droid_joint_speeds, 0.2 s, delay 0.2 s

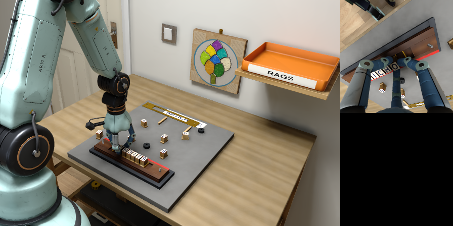R joints 19 14 137 4 20 -32, 289 -112 70, 0 -2 -100, 99 16 0, 15, tips 0 -18 146, 9 6 144, -16 10 146. Torso joints 272. Base. Camera -491 -450 739, 83 18 -53, 23 -97 4

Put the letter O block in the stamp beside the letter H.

[0.00, 0.00, 0.00, 0.00, 0.00, 0.00, 1.00, 0.000, -0.005, 0.004, 0.000, 0.000, 0.000, -0.005, 0.007, 0.004, 0.000, 0.000, 0.000, 0.00]
